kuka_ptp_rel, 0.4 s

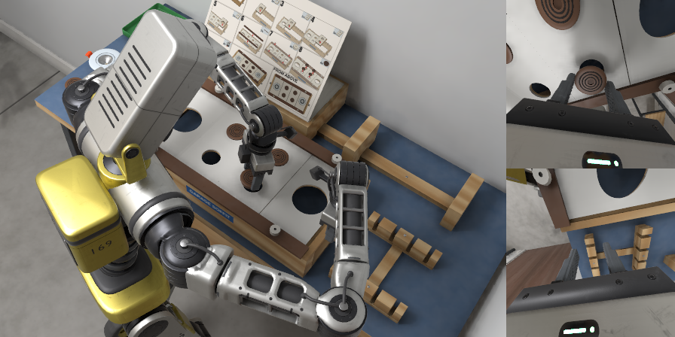R joints 90 59 -86 111 -88 94 -60, 414 -253 1033, 0 0 -100, 93 37 0, 45. L joints 92 14 -96 102 -83 87 70, 349 -1 990, -12 4 -99, -31 -95 0, 56. Torso joints 463. Base. Camera -150 -693 2208, 34 47 -81, 84 -55 3

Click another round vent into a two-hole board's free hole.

L: PTP_REL {A1 -1.41, A2 -0.48, A3 -1.32, A4 -1.17, A5 -1.95, A6 -1.37, A7 -0.62}
L: GRIP(42.1)
